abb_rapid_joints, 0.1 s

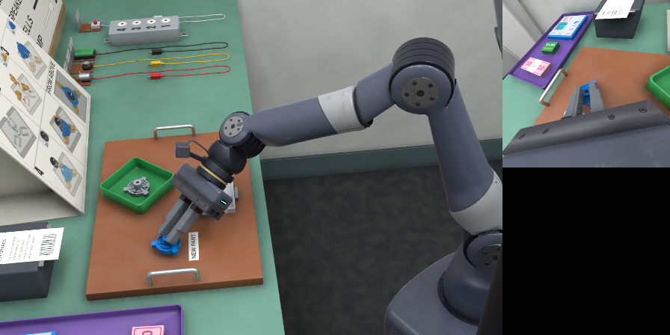R joints -39 32 81 63 48 90, 417 477 55, -3 82 -57, 100 4 -1, 15. Torso joints 282. Base. Camera -373 848 934, 62 -44 -65, -61 -79 -5
MoveAbsJ [-38.9,32.3,80.5,63.1,47.8,89.9], vmax, fine, tool0;
g_MoveTo 15.1;
Set_torso [281.9];
Set_base [0.0,0.0,0.0];

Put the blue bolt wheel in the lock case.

MoveAbsJ [-38.8,32.0,80.0,62.5,48.2,90.8], vmax, fine, tool0;
g_MoveTo 8.1;
Set_base [0.1,0.1,0.0];
